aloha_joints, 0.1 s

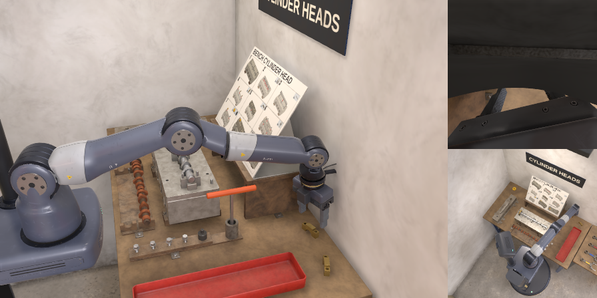R joints 9 81 18 4 74 -30, 764 -94 37, 13 5 -99, 34 -94 0, 73. Torso joints 545. Base. Camera 284 -941 793, 22 84 -49, 97 -26 -1
[0.155, 1.413, 0.315, 0.071, 1.294, -0.517, 0.66, 0.545, 0.000, 0.000, 0.000]

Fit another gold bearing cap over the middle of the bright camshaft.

[0.154, 1.414, 0.322, 0.071, 1.285, -0.517, 0.66, 0.545, 0.000, 0.000, 0.000]
